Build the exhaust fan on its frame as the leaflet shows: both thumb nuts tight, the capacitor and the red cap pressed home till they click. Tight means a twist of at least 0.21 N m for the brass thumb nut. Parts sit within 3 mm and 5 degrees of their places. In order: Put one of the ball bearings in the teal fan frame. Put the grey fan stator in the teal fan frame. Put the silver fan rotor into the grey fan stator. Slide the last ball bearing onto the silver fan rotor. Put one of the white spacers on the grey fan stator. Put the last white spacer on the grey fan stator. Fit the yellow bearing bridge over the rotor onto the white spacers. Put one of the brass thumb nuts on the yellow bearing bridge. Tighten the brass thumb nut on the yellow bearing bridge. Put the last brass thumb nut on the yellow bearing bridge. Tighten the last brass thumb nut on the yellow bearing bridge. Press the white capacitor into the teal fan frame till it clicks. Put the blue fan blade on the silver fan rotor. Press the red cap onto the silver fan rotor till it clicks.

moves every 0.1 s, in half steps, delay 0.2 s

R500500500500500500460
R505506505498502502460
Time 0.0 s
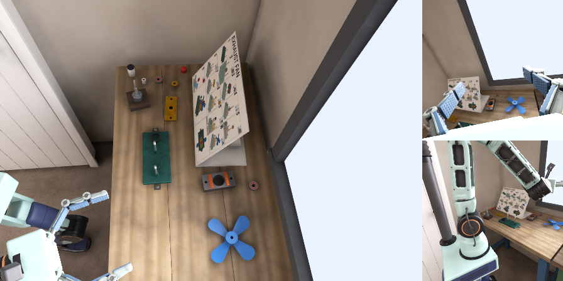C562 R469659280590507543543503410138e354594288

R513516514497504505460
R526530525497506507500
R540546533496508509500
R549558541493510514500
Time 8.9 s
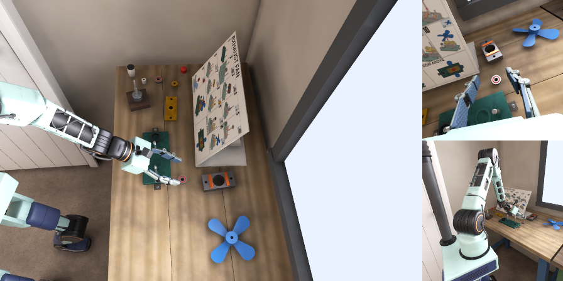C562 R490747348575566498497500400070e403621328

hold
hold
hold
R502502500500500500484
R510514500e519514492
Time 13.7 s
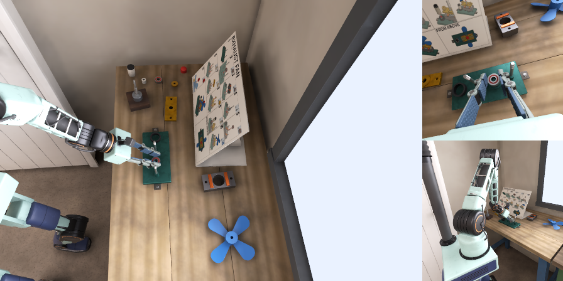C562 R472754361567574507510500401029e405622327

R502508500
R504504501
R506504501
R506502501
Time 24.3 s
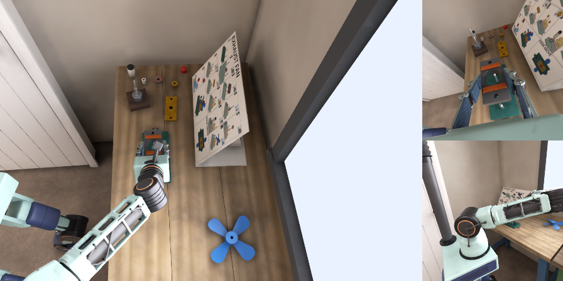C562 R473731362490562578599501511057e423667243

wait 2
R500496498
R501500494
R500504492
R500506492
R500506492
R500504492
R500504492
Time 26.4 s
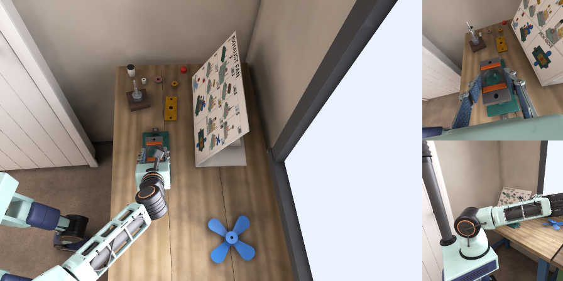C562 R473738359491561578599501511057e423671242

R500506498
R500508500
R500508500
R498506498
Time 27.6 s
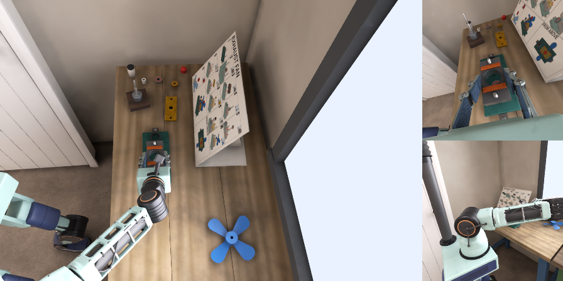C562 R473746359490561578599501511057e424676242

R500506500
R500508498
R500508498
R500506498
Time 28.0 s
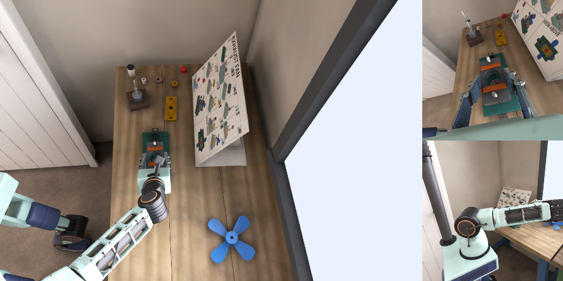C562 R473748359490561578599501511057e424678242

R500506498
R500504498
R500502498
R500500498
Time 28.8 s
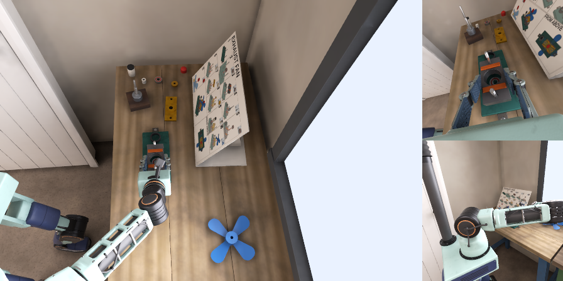C562 R473752359491561579599501511057e424680243

hold
hold
hold
hold
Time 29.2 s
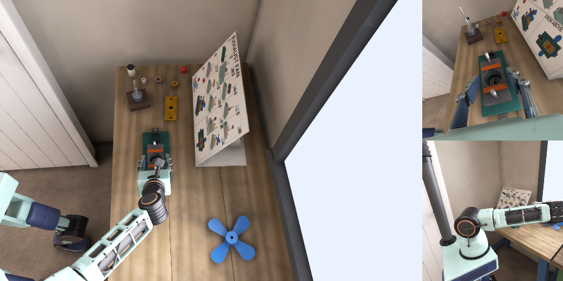C562 R473752359491561579599501511068e424680243

hold
hold
R500502500
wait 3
R500486500
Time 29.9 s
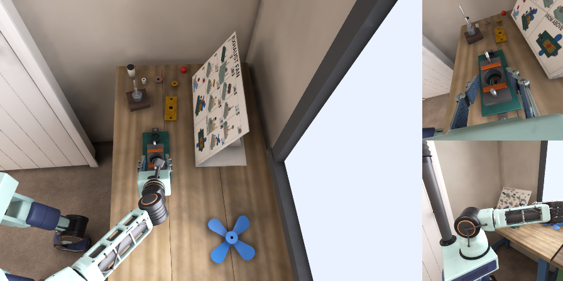C562 R473752359491561579599501511068e424680243

R500470500
R498450502e495472497
R496436509500502500500e493460497
R485434528500510500500e492444502
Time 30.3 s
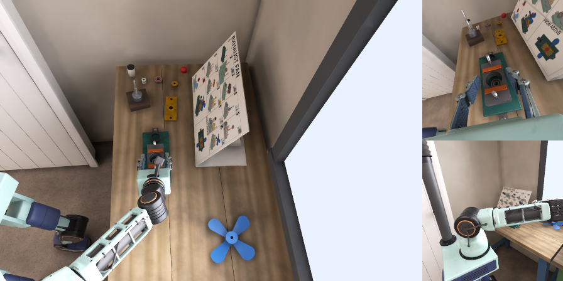C562 R473748359491561578599501511068e424678242

R474442550500518500492e492428512
R461464569498524500500e496416528
R454484581498528498500
R451496588500530498500
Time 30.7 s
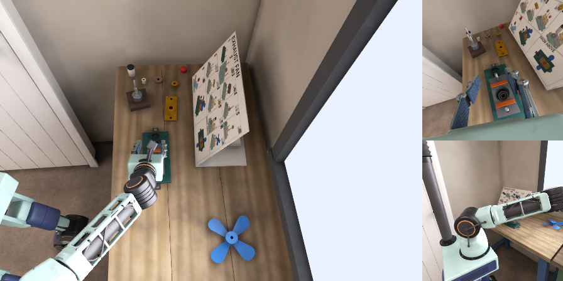C562 R469735367498562579600501501061e422666243

R451504588500530500500
R451508588500532500500
R453508586500532500500
R455506585500530500500
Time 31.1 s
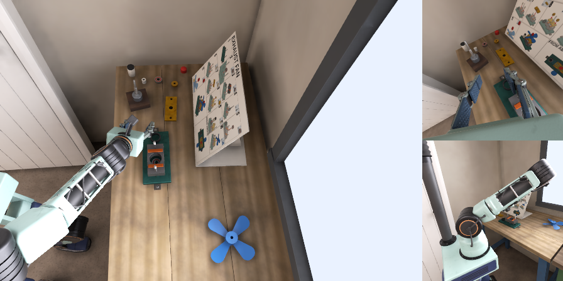C562 R459735386516562576598501479060e423643261

R456506583498530500500
R458504580498530498500
R460502572498528498500
R465502558498524500500
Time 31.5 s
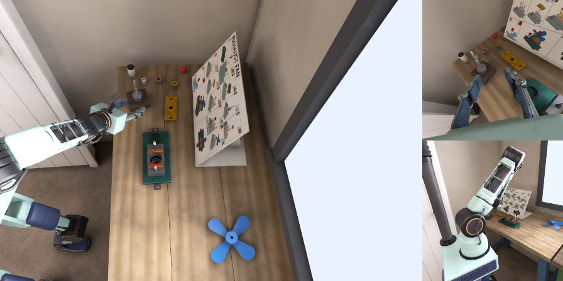C562 R449736405533562571590501457060e417625297

R471500547498518500500
R480500533500512500500
R488502521500508500500e479498535
R494502509
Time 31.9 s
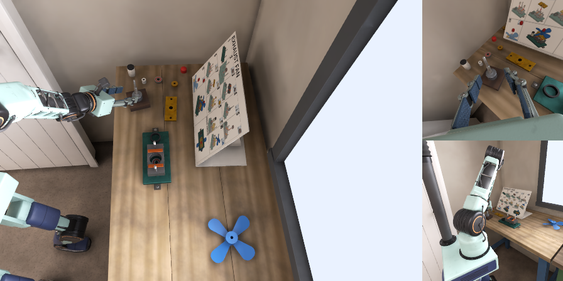C562 R442736417544563564582500443060e407621320

hold
hold
hold
R506510509500500500481
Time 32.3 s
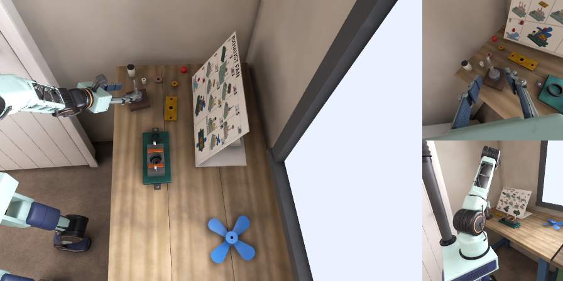C562 R441736419546563563580500441060e404620325

R512522518
R518530527
R521528530500498498500
R520524526
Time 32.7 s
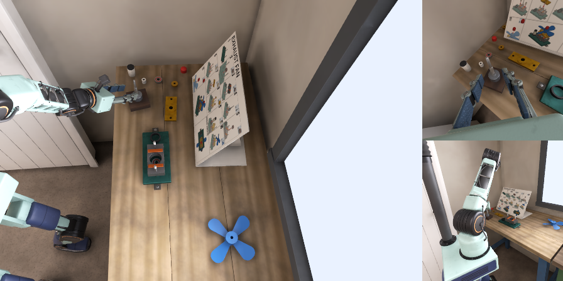C562 R443740422546563563580500441044e406623327

R518518525500500500500
R512510520
R509506514
R506504507
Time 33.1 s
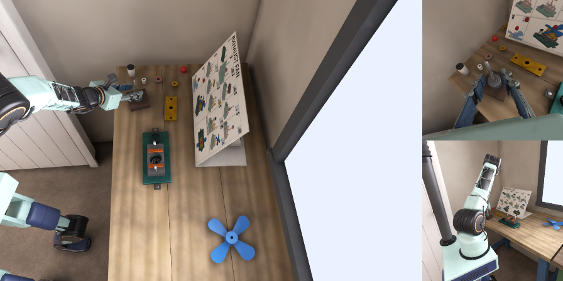C562 R447744428546563563581500441041e410629331

hold
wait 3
R500498500
R500496500500500500460
hold
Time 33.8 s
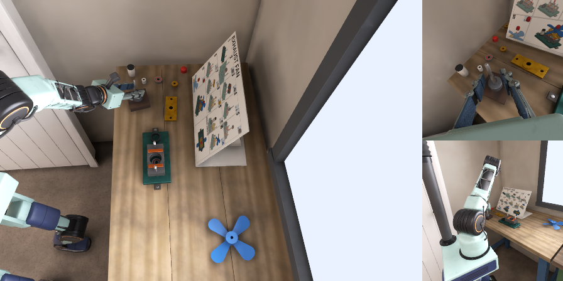C562 R448745429546563563581500441041e410631333

hold
hold
hold
hold
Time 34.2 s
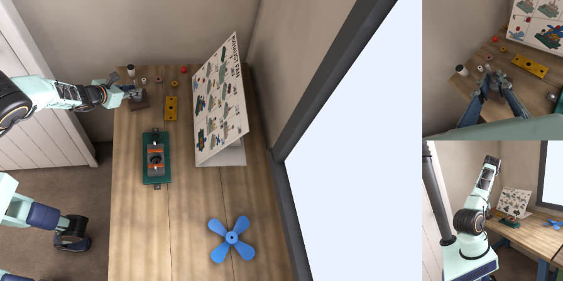C562 R448745429546563563581500441012e410631332

hold
hold
hold
hold
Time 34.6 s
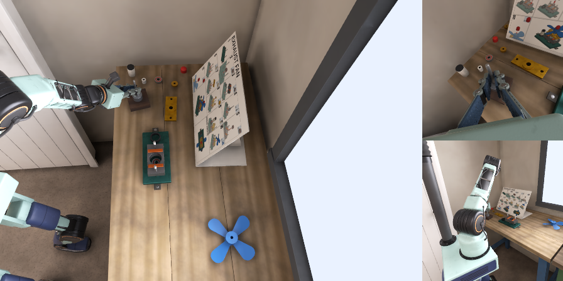C562 R448745429546563563581500441010e410631333

R500484500
R500466498
R499444488500502500500
R499432474500504500500
R499430447502508500500e453436459
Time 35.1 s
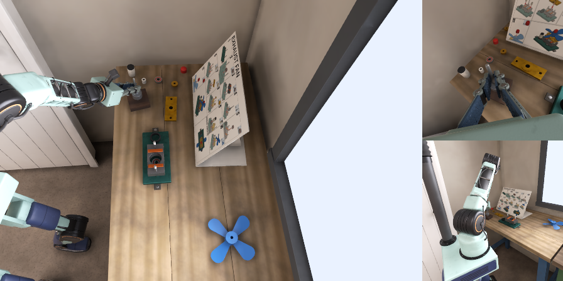C562 R448740429546563563581500441010e408628331

R500436422502512500500e448436450
R501446408500514500500e451442443
R505454405500516500500e449450443
R510464404500518500500
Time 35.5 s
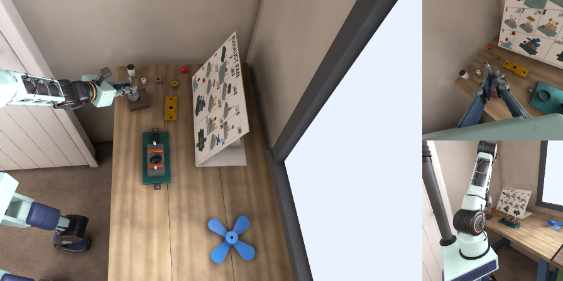C562 R448725415550563560576500435010e398615323

R516472401500518500500
R524482399500518500500
R532492399500518500500
R541504403500518500500
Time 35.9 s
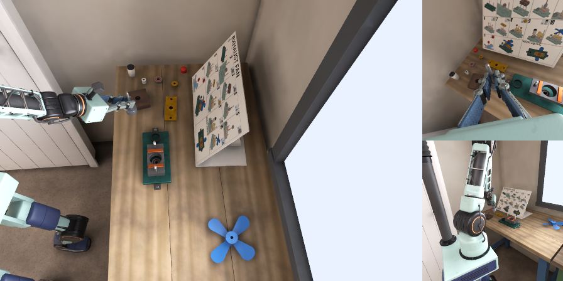C562 R450718393557563553567500426010e388605310

R550512408498518500500
R556518419498518500500
R558522435500516498500
R554524448500514498500
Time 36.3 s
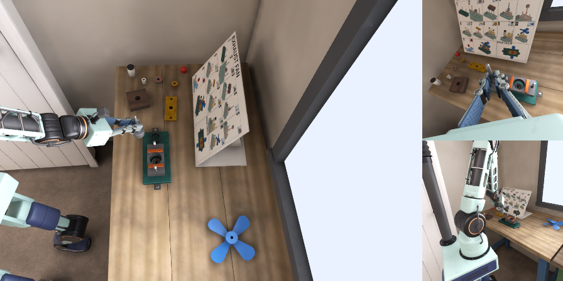C562 R459719373563563544557500418010e385602302

R543520460500510500500
R527512474500506500500
R517508484500504498500
R509502492
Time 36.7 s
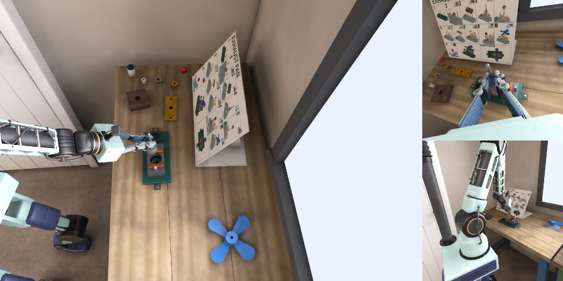C562 R470724362567563538549500413010e393606299

R502500498500502500500
hold
hold
hold
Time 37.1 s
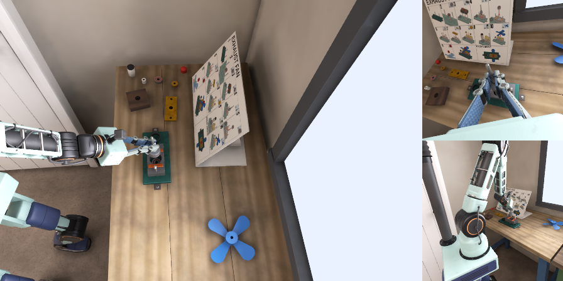C562 R471725360568563537548500412010e395607298

hold
R498496502
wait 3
R500500500
R500506500
R500508500
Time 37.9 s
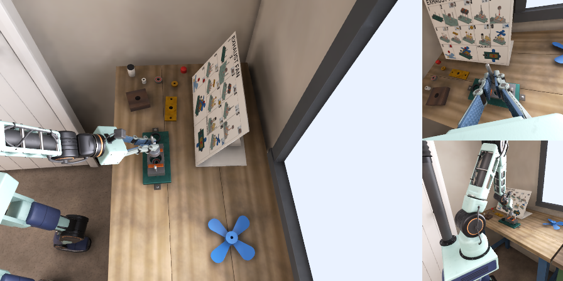C562 R471725361568563537548500412010e394607298

R500510500
R498510498e508504507
R500510498
R500508500
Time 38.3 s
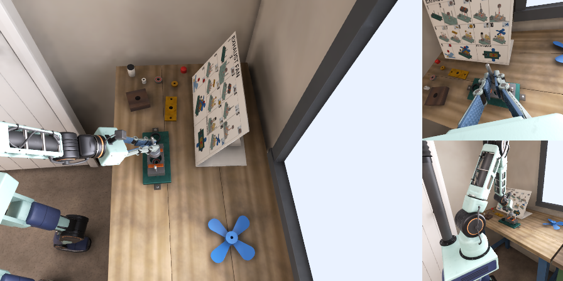C562 R471727361568563537548500412010e396608299

R500508500
R498508500
R498510500
R500510500
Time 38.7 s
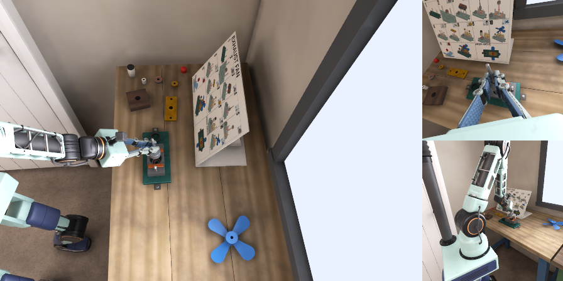C562 R471729361568563537548500412010e398609300

R500508500
R500508500
R500510500
R500510500
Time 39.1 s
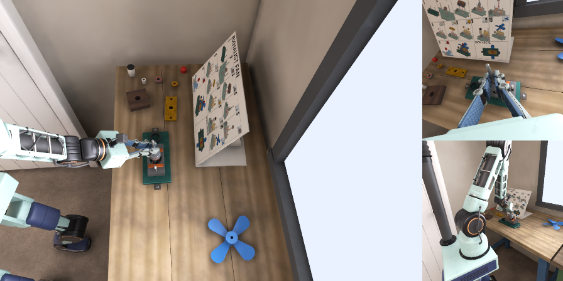C562 R471732361568563537548500412010e401610300

R498508498
R498508498
R500510500
R500510500
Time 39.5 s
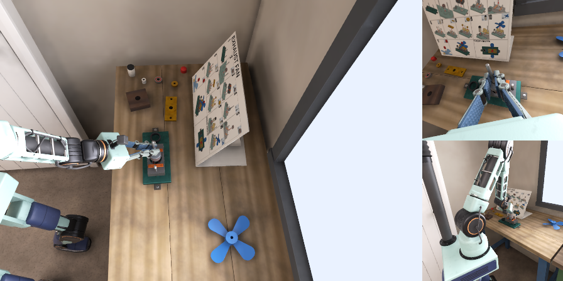C562 R471734361568563537548500412010e403612300

R500508500
R498508500
R500508500
R500508500
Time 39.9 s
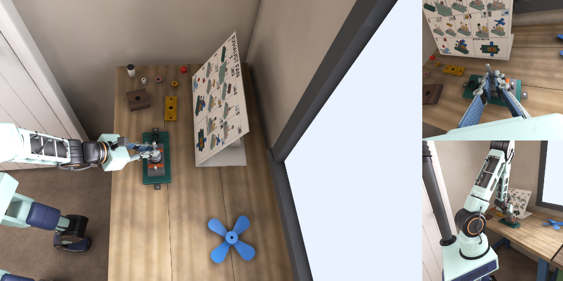C562 R471737361568563537548500412010e406614300

R500508500
R498508500
R498506500
R498506500
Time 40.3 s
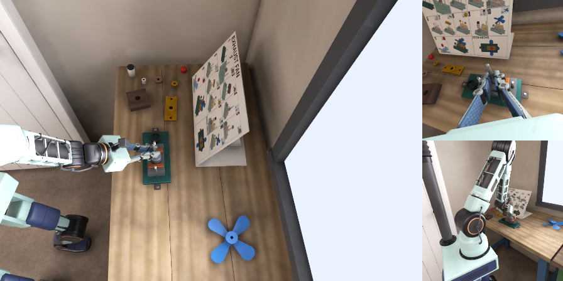C562 R472739361568563537548500412010e407616300

R500506500
R500508500
R498510500
R498508500
